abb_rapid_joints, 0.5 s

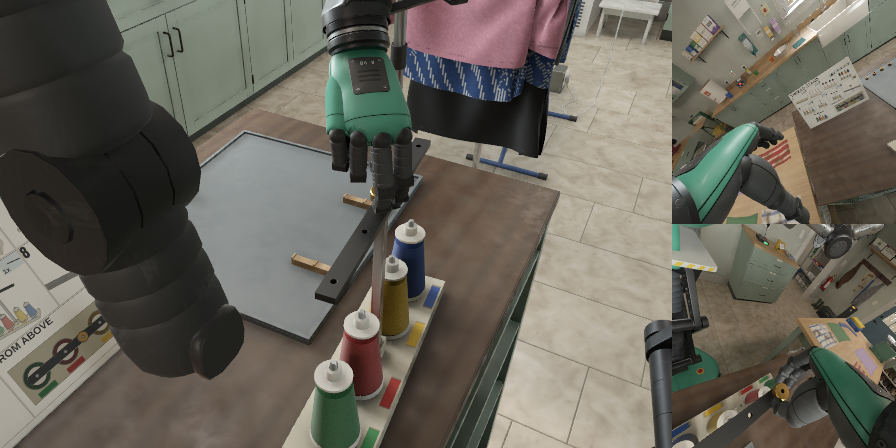R joints 89 16 -86 73 122 -76 -64, 438 69 278, -3 0 -100, -46 89 1, 18, tips 15 30 124, 24 61 125, 6 63 125, -10 40 58, -21 40 53. L joints 86 65 -21 79 65 -115 -2, 416 502 564, 0 1 -100, -100 0 0, 96, tips 15 12 123, 21 -106 124, 4 -106 125, -13 -107 122, -28 -104 102. Torso joints 413. Base. Camera 316 548 621, 27 -74 -62, -94 -34 -1
T_ROB_R: MoveAbsJ [88.9,16.1,-85.6,72.9,121.5,-76.4,-63.7], vmax, fine, tool0;
T_ROB_R: g_MoveTo 17.7;
T_ROB_R: Set_thumb [14.7,29.6,123.9];
T_ROB_R: Set_index [23.9,61.4,124.8];
T_ROB_R: Set_middle [6.0,63.1,125.0];
T_ROB_R: Set_ring [-9.6,40.2,58.4];
T_ROB_R: Set_little [-20.8,40.4,53.3];
T_ROB_L: MoveAbsJ [85.6,64.8,-20.5,79.1,65.4,-115.1,-2.0], vmax, fine, tool0;
T_ROB_L: g_MoveTo 96.0;
T_ROB_L: Set_thumb [15.0,12.0,123.1];
T_ROB_L: Set_index [21.1,-105.7,124.2];
T_ROB_L: Set_middle [4.0,-106.2,125.3];
T_ROB_L: Set_ring [-12.5,-106.9,121.5];
T_ROB_L: Set_little [-28.1,-104.4,102.2];
Set_torso [413.3];
Set_base [0.0,0.0,0.0];

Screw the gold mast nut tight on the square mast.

T_ROB_R: MoveAbsJ [102.3,28.5,-101.1,101.0,97.2,-45.0,6.3], vmax, fine, tool0;
T_ROB_R: g_MoveTo 2.7;
T_ROB_R: Set_thumb [16.7,41.9,121.1];
T_ROB_R: Set_index [23.0,56.2,123.2];
T_ROB_R: Set_middle [6.1,56.2,122.0];
T_ROB_R: Set_ring [-10.6,41.9,56.5];
T_ROB_R: Set_little [-21.0,41.5,51.0];
T_ROB_L: MoveAbsJ [86.5,64.5,-20.8,78.7,65.1,-115.5,-2.3], vmax, fine, tool0;
Set_torso [410.7];
